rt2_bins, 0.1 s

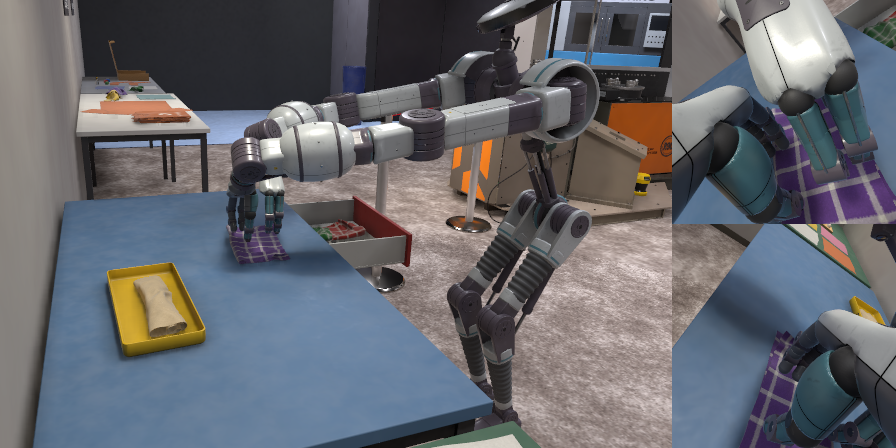R 878 46 906, 2 0 -100, 18 98 0, 57, tips 21 19 153, 30 97 155, 6 97 154. L 964 63 899, 0 -1 -100, -6 100 -1, 57, tips 21 -20 153, 30 -97 155, 6 -97 154. Base. Camera 1294 1514 1433, -36 -87 -33, -93 37 4

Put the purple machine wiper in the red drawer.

0 129 131 126 129 128 135 133 128 128 128 128 128 128 128 128 128 128 128 128 128 128 127 134 128 128 128 128 128 128 128 128 128 128 128 128
